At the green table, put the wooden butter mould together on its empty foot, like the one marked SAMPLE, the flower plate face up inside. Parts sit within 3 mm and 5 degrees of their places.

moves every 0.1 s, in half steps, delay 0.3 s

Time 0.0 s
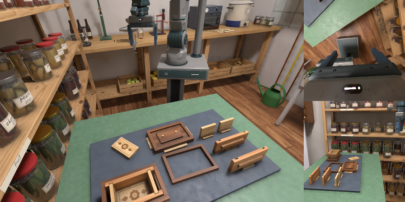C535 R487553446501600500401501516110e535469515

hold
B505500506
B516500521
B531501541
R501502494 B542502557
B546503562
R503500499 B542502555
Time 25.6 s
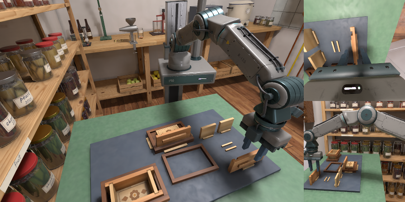C535 R576615329501600501534500406036e551528408

hold
R500500500
hold
hold
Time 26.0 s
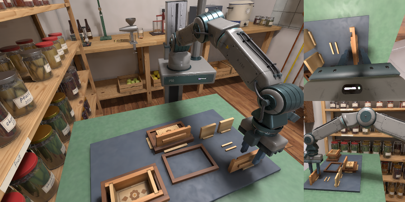C535 R576617328501600501534500406036e551529407

hold
R500500500499500502464
hold
R500500500500500500500
hold
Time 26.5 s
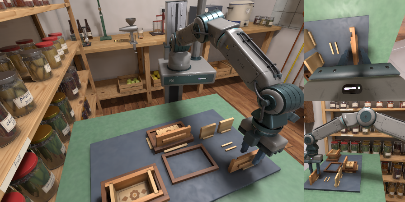C535 R576617328501600500534500406028e551529407

hold
hold
R500494500
R499484502500502500500
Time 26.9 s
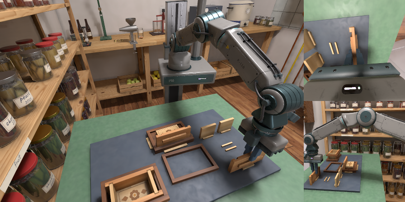C535 R576617328501600500534500406011e551529407

R494458504500508500500
R487434509500518500500
R470414517500540500500
R456408528500560500500
R444420536501574498500
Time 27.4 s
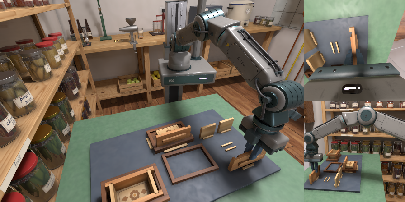C535 R576612329500600500530500405011e550524409

R439440538501580498500
R439468538500584500500
R439484538500584500500e496452538
R438496540500584500500
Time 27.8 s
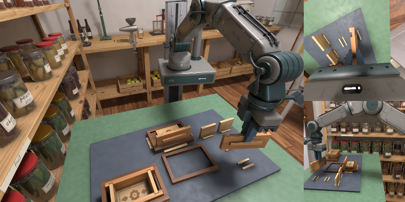C535 R567596335501600500488500401011e546509417

R438498540501584498500
R438498540501584498500
R438498540500586500500
R439500538500586500500
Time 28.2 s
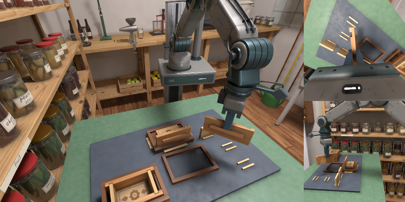C535 R554593342501600499435500424011e545501424

R438500540500584500500
R436498539501584498500
R438498540501584498500
R438500540502584501500
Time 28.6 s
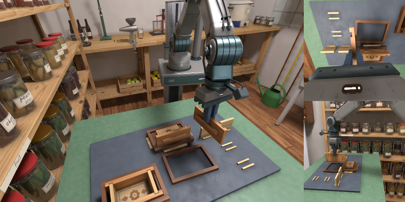C535 R542593350501600499404501474011e544495430

R438500540502584501500
R438500540500584500500
R438502540500584500500
R439512538500584500500
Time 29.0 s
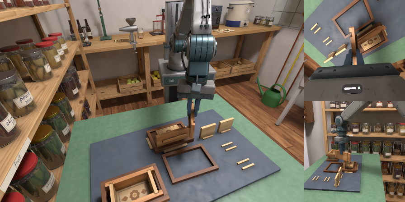C535 R527593359501600499408501539011e543491434

R442526535502580501500
R451546530502566501500
R462556524500550500500
R478550514500530500500
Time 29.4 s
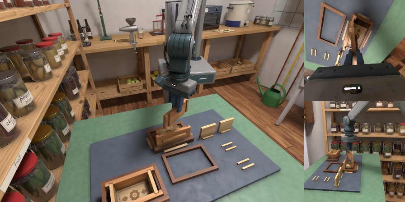C535 R517594366501600499439501579011e543490435

R490536507
R499518502500502500500
hold
hold
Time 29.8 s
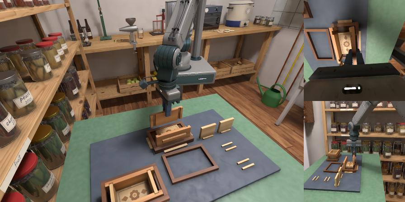C535 R510604370501600500466500594011e542493432

R500498500
hold
hold
hold
